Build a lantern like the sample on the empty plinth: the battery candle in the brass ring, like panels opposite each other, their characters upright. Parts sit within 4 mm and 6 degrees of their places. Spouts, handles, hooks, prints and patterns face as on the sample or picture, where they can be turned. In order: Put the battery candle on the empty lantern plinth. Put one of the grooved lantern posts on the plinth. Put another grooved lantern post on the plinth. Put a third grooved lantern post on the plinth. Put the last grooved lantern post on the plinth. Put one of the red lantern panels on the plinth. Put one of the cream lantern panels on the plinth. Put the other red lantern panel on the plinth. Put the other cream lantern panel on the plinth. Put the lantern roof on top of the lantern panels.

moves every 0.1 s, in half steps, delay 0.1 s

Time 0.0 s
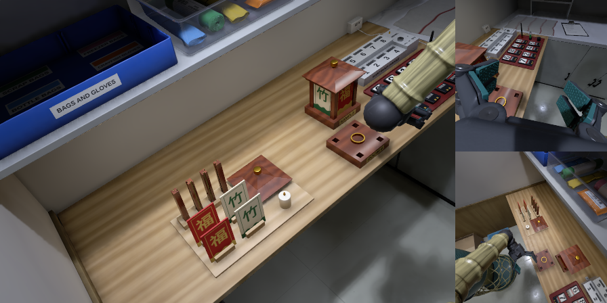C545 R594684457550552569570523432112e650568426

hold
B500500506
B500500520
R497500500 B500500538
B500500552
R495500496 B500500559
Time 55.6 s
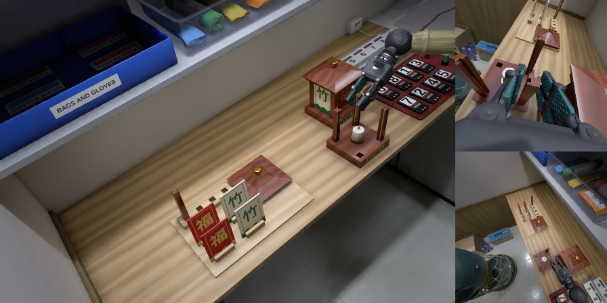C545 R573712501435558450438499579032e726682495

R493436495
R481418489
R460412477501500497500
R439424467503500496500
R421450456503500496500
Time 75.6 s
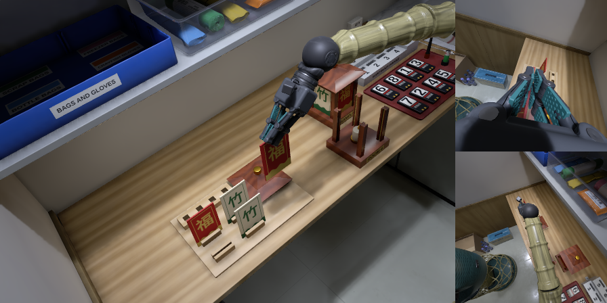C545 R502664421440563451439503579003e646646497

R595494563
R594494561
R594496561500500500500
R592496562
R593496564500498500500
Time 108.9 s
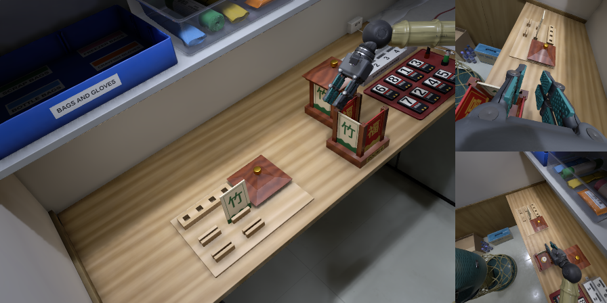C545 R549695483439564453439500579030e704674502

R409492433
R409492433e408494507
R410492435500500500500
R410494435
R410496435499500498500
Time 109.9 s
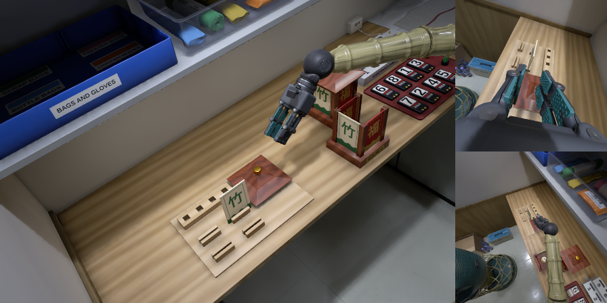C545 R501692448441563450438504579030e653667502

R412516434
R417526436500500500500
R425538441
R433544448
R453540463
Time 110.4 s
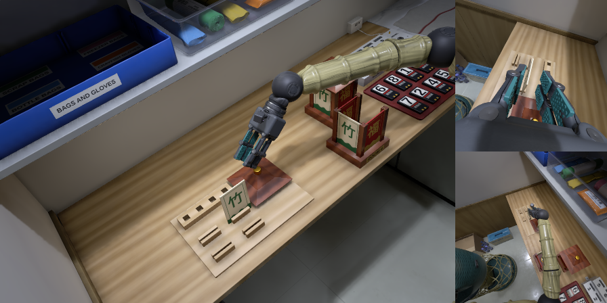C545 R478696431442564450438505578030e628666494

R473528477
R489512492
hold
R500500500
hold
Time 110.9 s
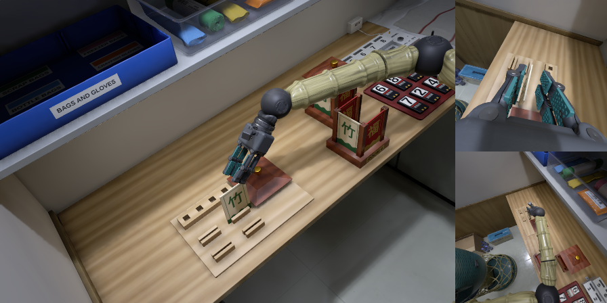C545 R471703425441564450438504578030e620669490

hold
hold
hold
R501500502
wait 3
R495510494
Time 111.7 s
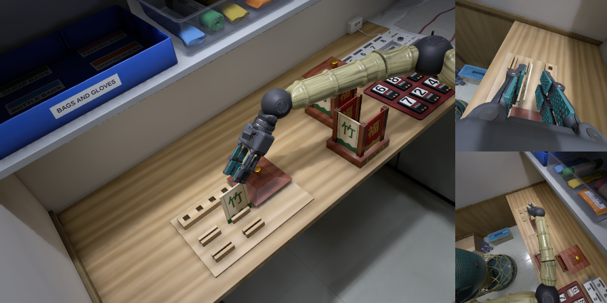C545 R471703425441564450438504578030e620669491

R488522488499500498500
R480536481
R473544476499502498500
R475538477
R480522483
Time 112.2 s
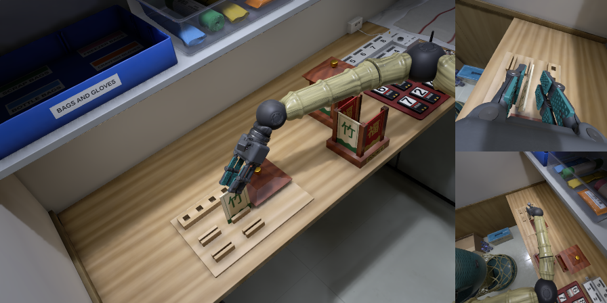C545 R467710422442564450438506579030e616672488

R491510491
hold
hold
R500498500500500500470
hold
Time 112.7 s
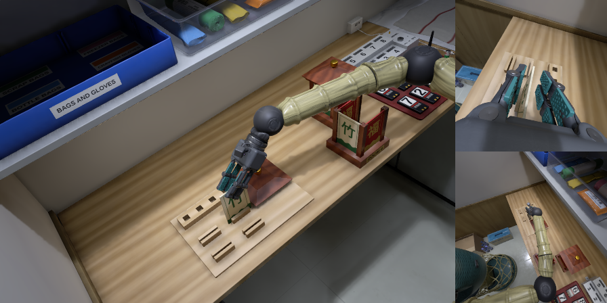C545 R465713419442564450439506579030e613673487

hold
hold
hold
hold
R500484500
R501466502
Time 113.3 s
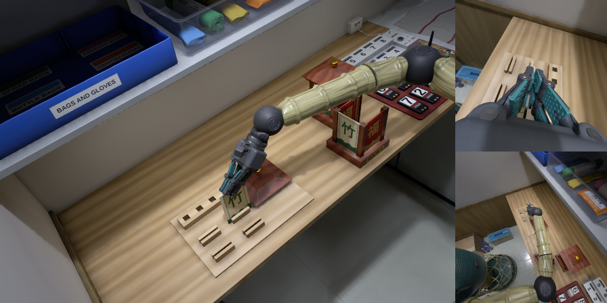C545 R465713419442564450439506579003e613673487

R505444506500502500500
R517430512500508500500
R545434529500518500500
R574446546500528500500
R590454556500534500500
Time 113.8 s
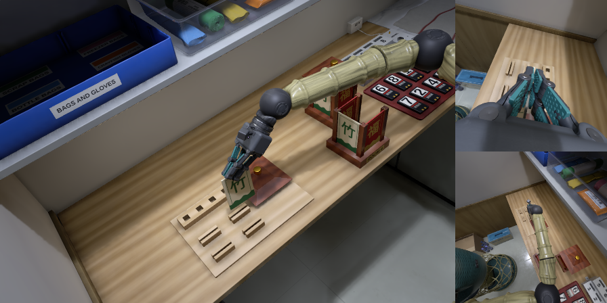C545 R471698424437564456447505584003e619663489

R592460557502534499500
R590462556502534499500
R590462556502534499500
R591462558501536497500
R590464556501536497500
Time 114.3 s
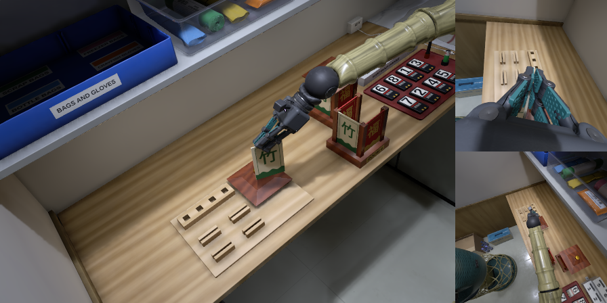C545 R493688438427564477473504596003e647639496

R590464556501536497500e596456500
R590464556504534498500e594470501
R591464558504536498500e592474497
R591462558501536497500e590476494
R590462556501536497500e585482492
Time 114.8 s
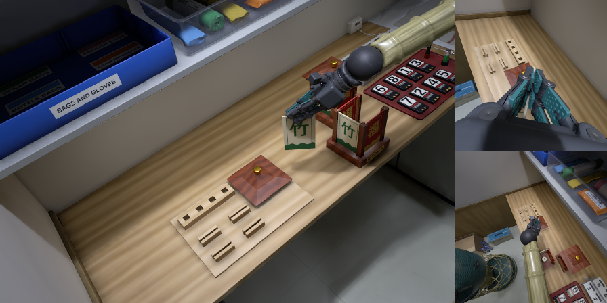C545 R518678454423564502506503600003e674628496

R591462558501536497500
R590464556501536497500
R591462558502536499500
R591462558504536498500
R591464558503536496500
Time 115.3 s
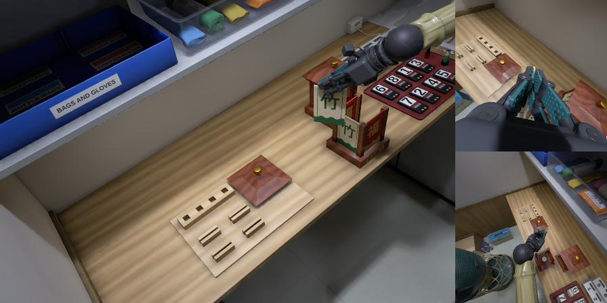C545 R545667471429564529540503591003e698624493

R590464556501536497500e567498483
R591464558501538497500e565504484
R591464558501538497500
R590468556501536497500
R581498552501532497500
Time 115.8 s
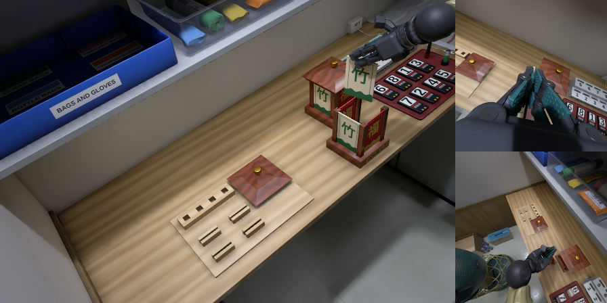C545 R570658486443564551568502573003e717624488

R568530544503528496500
R541548529503518496500
R514550511501508497500
R500540500
R499528498
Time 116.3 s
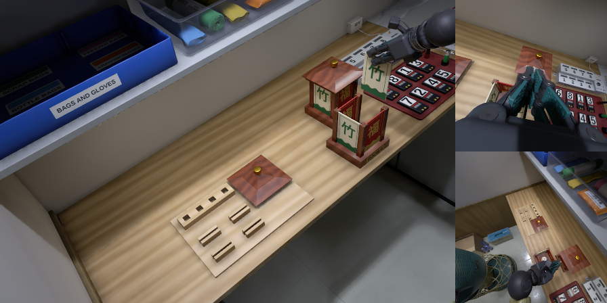C545 R582666494453564561579500561003e727628486

R500514500
hold
hold
hold
hold
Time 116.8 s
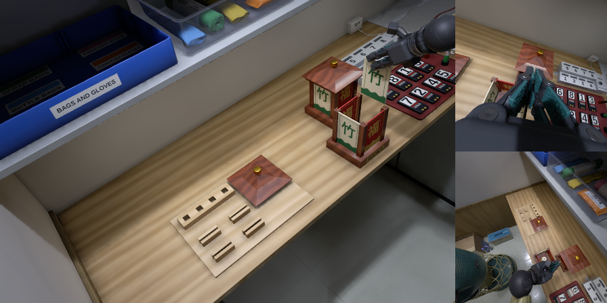C545 R582669494453564561579500561003e726630487

hold
R499502498
R496506497
R496510497
R497510499
R497510499
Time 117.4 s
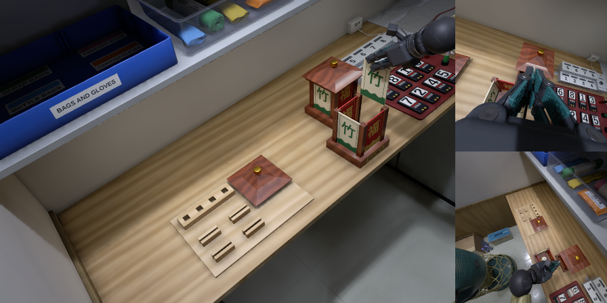C545 R582670494453564561579500561003e726630487

R499510498
R499510498
R499506498
hold
hold
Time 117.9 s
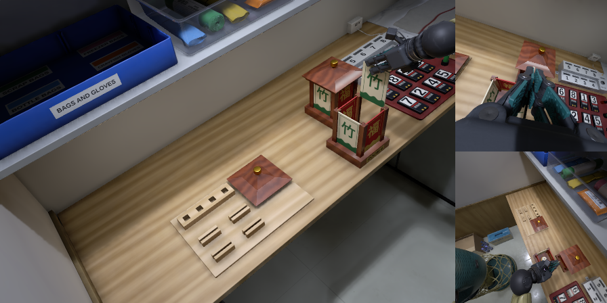C545 R581673494453564561579500561003e725631488

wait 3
R499500498
hold
hold
R499500498
R499510498e495510504
R499526498
R497548499
R499568498
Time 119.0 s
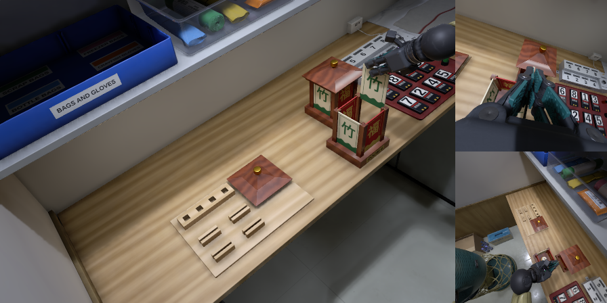C545 R581676493453564561579500561003e725632488

R499578498
R500580500
R500578500
R499574498
R499558498
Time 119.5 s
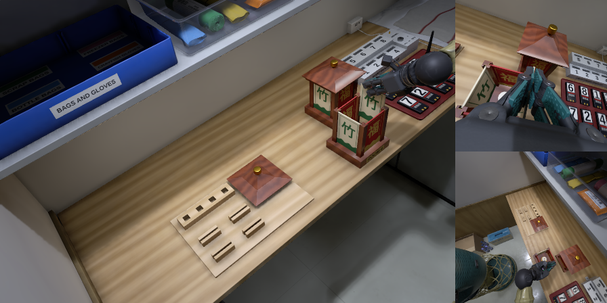C545 R581694493453564561579500561003e723639492

R499540498
R501526497e501520506
R499518498
R500510500
hold
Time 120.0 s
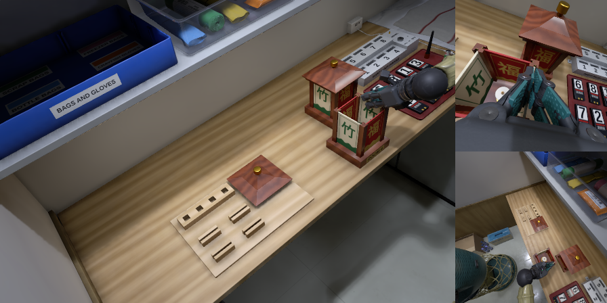C545 R581707493453564561579500561003e721644494

R499502498
hold
R500500500
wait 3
R499500498500500500514
hold
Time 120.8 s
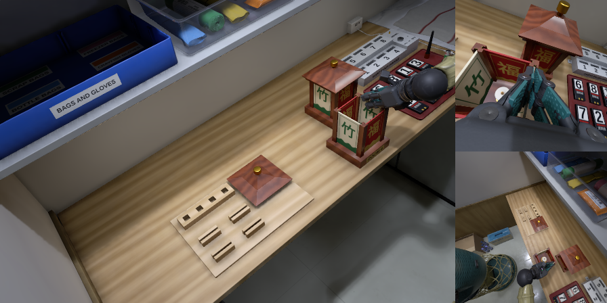C545 R581707493453564561579500561003e721645494

hold
hold
hold
hold
hold
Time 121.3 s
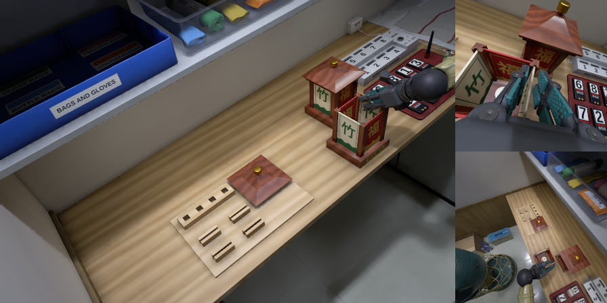C545 R581707493453564561579500561020e721645494

R498486501
R497468499500500500508
R488442493500498500500
R472426485500492500513
R446436471500486500500
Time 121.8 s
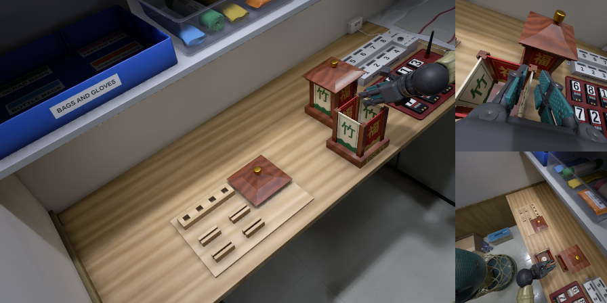C545 R580700493453564560579500562028e721641493

R422460458500480500500
R406484453500474500500
R400502451500472500505e417486516
R402508450500472500500
R402510450500472500500
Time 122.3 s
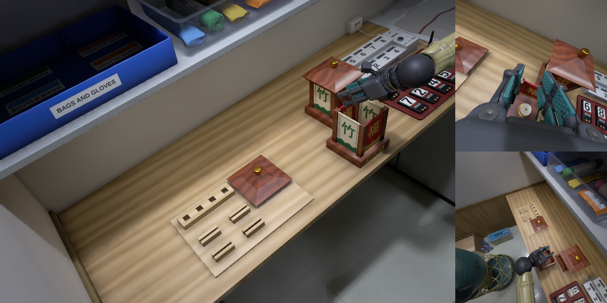C545 R560691482442565550566500575038e705632495

R404508449501474502500
R403508447501474502505
R402510450499472503500
R402510450498472501500e417506503
R405510451500472500500
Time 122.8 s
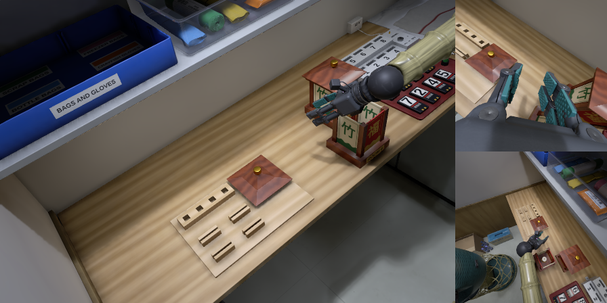C545 R534693469432564535545500589043e681629496

R404510449501472502504
R402516450501474502500
R406526453500474500500
R410544462500478500500
R419560471499482503500
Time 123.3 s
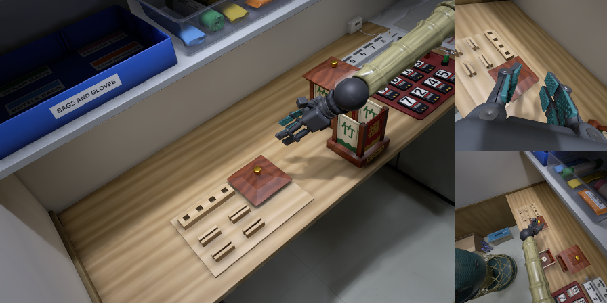C545 R508697456426565517523500597047e657630495

R435576481499486503500
R451578491501492502503
R470562497
R484542499500498500500e480540505
R496522500e493522504
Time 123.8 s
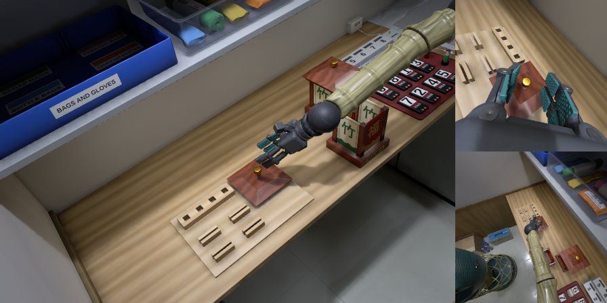C545 R492715451424564510513500599050e640641494

hold
R500500500
hold
hold
hold
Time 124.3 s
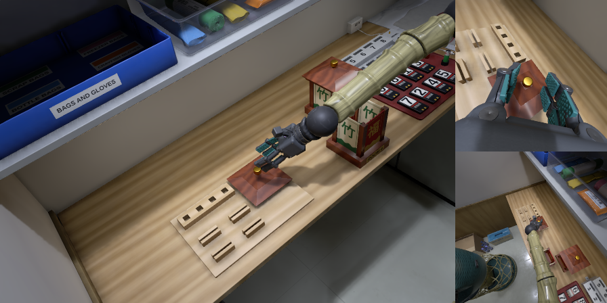C545 R491717451424564509512500599050e640644495

hold
hold
R500500500
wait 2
R494510501
R486522503
R475536503
R466542503
R468538502
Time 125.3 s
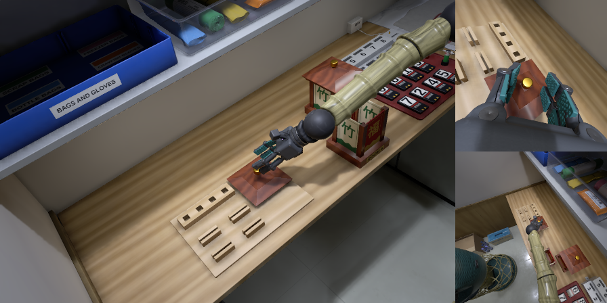C545 R489721452424564509512500599050e637647494

R477524502
R489510501
hold
hold
R499498498500500500460
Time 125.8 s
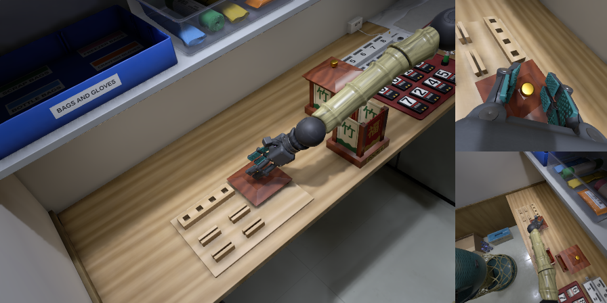C545 R483727452424564509512500599050e632651493

R499500498500500500460
R500500500501500502460
R500500500500500500475
R500500500500500500500
hold
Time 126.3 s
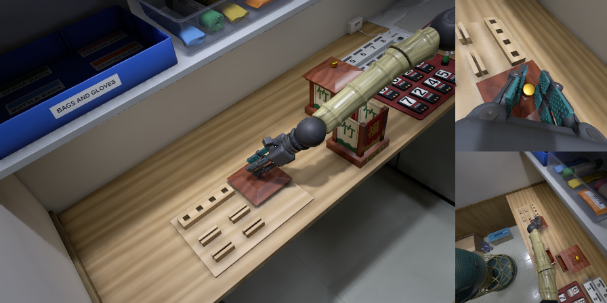C545 R483727452424564509512500599025e632651494

hold
R500484500
R503464501
R508434503
R517410503
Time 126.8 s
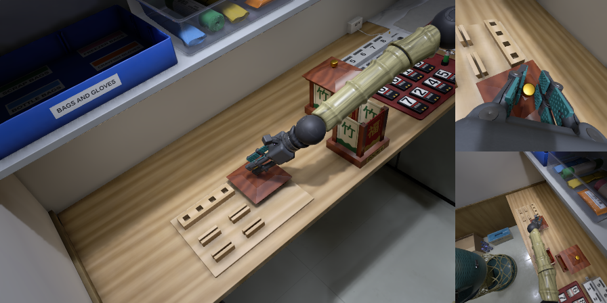C545 R483725452424564509512500599025e632649493

R530396507
R545400514e560434500
R560410522
R573420527
R584432530
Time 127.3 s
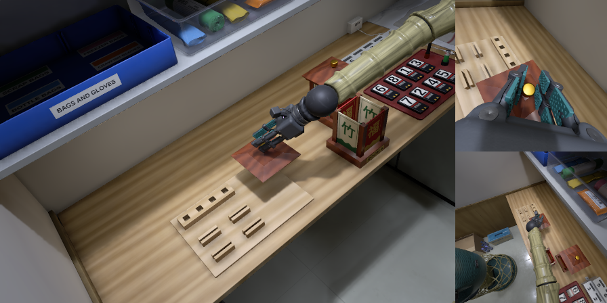C545 R493700455424564509512500599025e646631493

R592446533
R597456535
R601462538
R600464536
R602466535e619504498
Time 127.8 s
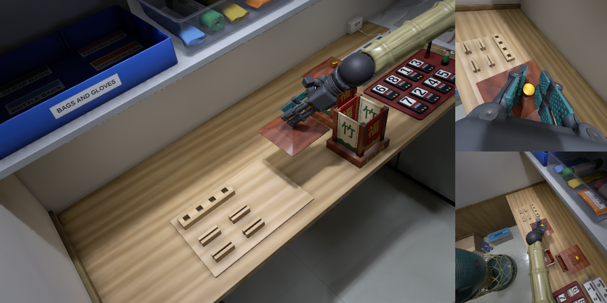C545 R515686463423564509512500599025e675623494

R602466535e620512495
R603466537
R603466537
R603466537
R602466535
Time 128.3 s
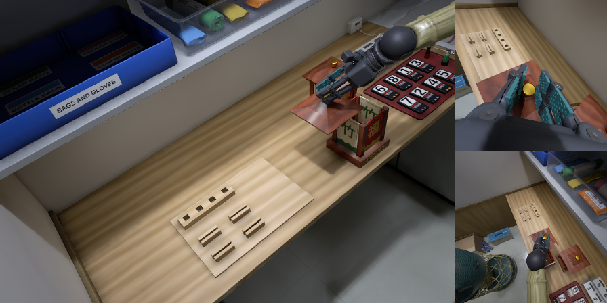C545 R545676474423563509512500599025e707626492

R600472536
R589502532
R574534528
R544552517
R514550506e517532503
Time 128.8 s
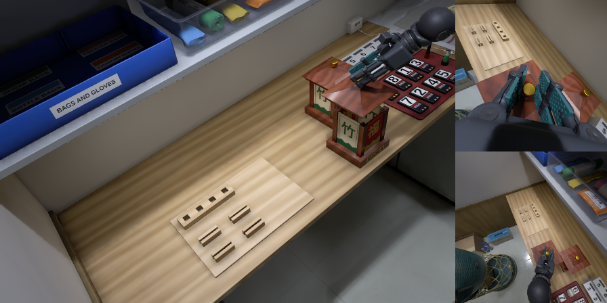C545 R569674483423564509512500599025e734636486

R500538500
R499526498
R502512499
hold
hold
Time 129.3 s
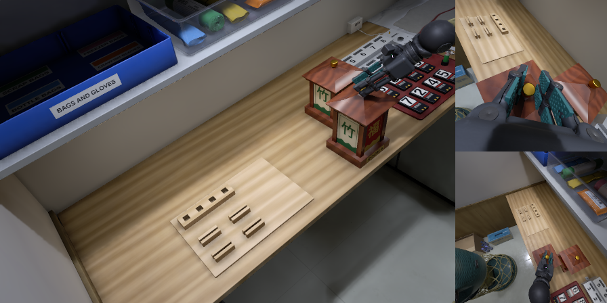C545 R572683484423564510512500599025e736641486

hold
hold
hold
R498506496
R497514495
R497518495
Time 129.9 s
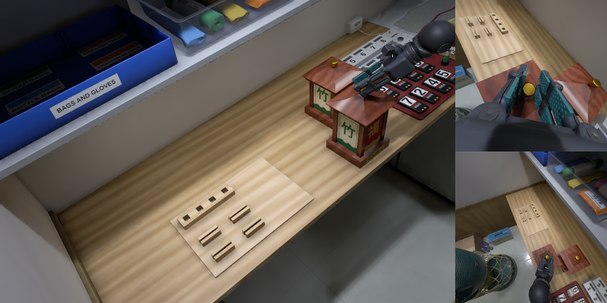C545 R572683484424564510512500599025e736641487

R498518496
R499516498
R500514500
hold
hold
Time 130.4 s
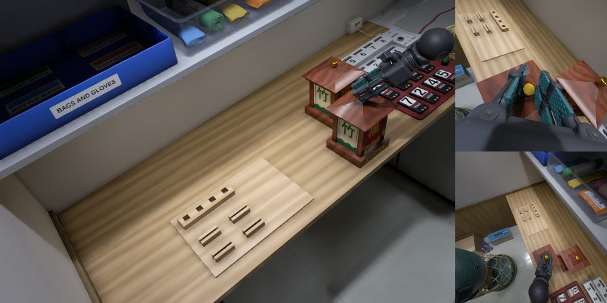C545 R571688484424564509512500599025e735643487

hold
R499502498500500500519
hold
hold
hold
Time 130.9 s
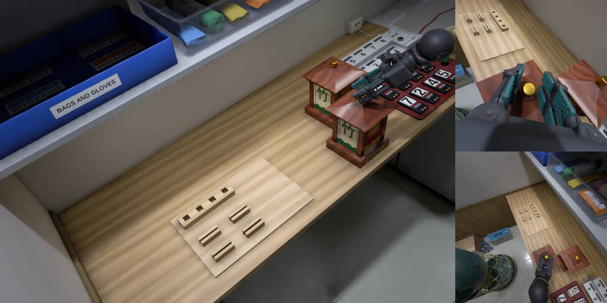C545 R571689484423564509512500599037e735643487

hold
hold
R508486498
R521470497
R541448493
R559432489
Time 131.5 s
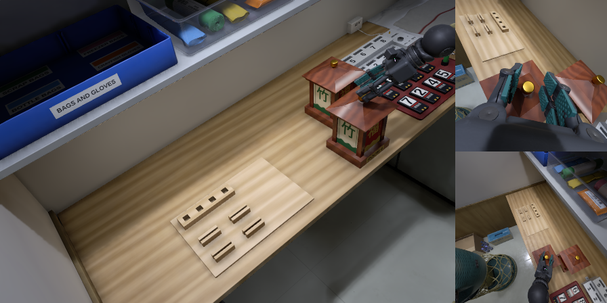C545 R574685483423564510512500599044e738643486

R571426490
R571434490
R556450492
R535468494
R514486497
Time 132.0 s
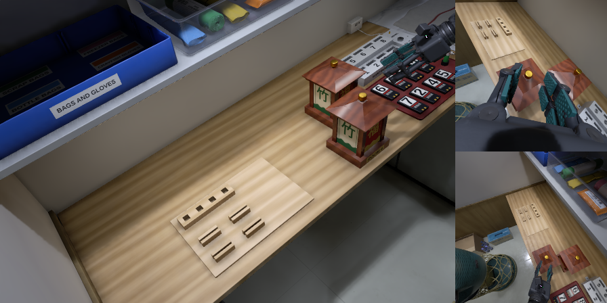C545 R590669481423563510512500599044e754648477

hold
hold
R500500500
hold
hold
hold
